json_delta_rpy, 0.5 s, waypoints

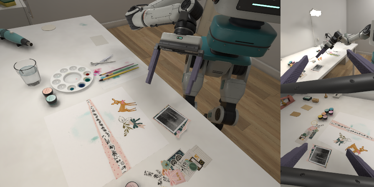R 503 -324 121, 72 -12 -69, -33 -92 -19, 128. L 449 85 290, -8 -99 -7, -100 8 5, 128. Camera 934 -362 497, -70 -8 -71, -18 98 7

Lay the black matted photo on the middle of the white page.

{"right": {"position": {"x": 45.0, "y": 42.9, "z": -82.0}, "rotation": {"roll": -6.7, "pitch": 12.8, "yaw": -10.0}}, "left": {"position": {"x": 0.3, "y": 0.3, "z": -0.6}, "rotation": {"roll": -0.1, "pitch": 0.1, "yaw": -0.1}}}
